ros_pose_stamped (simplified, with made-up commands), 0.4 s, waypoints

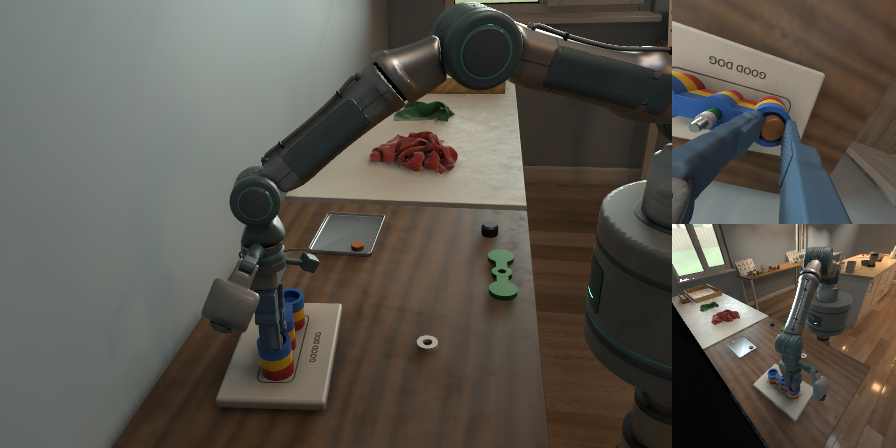R 654 356 97, -3 10 -99, -24 96 10, 27. Base. Camera 233 1086 725, 33 -83 -45, -94 -35 -6
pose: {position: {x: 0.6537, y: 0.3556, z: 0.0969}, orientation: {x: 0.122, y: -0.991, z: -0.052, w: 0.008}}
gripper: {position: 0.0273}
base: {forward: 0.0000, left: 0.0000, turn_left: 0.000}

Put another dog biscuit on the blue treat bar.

pose: {position: {x: 0.6535, y: 0.3560, z: 0.1001}, orientation: {x: 0.122, y: -0.991, z: -0.051, w: 0.009}}
gripper: {position: 0.0374}
